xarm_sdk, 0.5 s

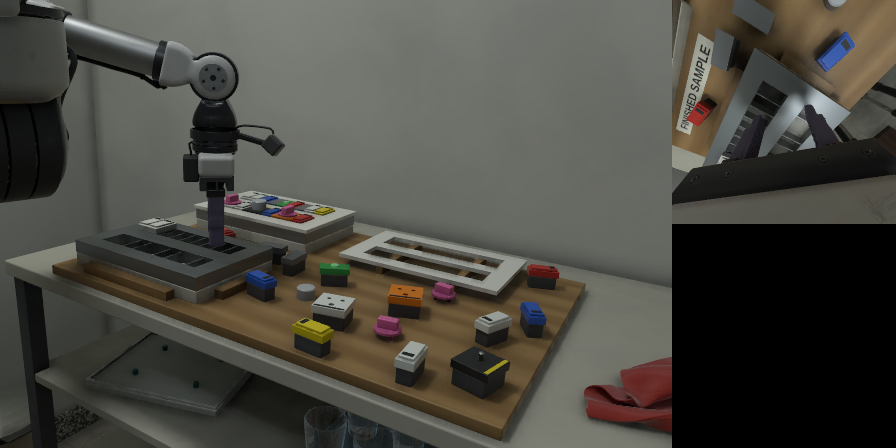R 575 132 89, 0 0 -100, -58 -81 0, 57. Base. Camera 70 -532 339, 73 62 -27, 66 -75 5
arm.set_servo_cartesian([575.3, 132.0, 89.2, -179.8, 0.2, -35.4])
arm.set_gripper_position(437)
base.move(0.0, 0.0, 0.0)

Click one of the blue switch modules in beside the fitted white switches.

arm.set_servo_cartesian([573.4, 27.3, 82.4, -179.9, 0.3, -2.7])
base.move(0.2, 0.0, 0.0)
